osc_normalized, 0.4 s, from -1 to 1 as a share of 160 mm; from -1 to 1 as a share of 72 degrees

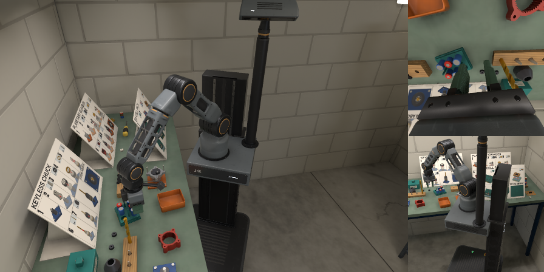R 482 -208 120, -1 1 -100, 81 58 0, 32. Base. Camera 1129 223 915, -82 -21 -54, -26 97 1

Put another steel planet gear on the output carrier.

[0.282, -0.405, -0.282, -0.002, 0.005, -0.088, 0.32, 0.000, 0.000, 0.000]
